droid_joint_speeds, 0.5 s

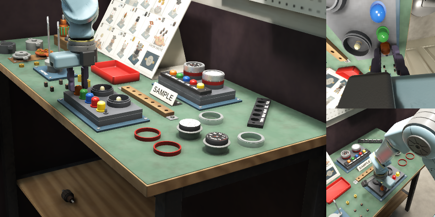R joints -28 29 -28 124 15 38 63, 468 43 55, 0 0 -100, -100 1 0, 24. Torso joints 502. Camera -80 -1145 496, 52 78 -36, 84 -55 3

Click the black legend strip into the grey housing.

[0.23, 0.00, 0.07, -0.33, -0.42, 0.26, -0.60, 0.37, 0.000]
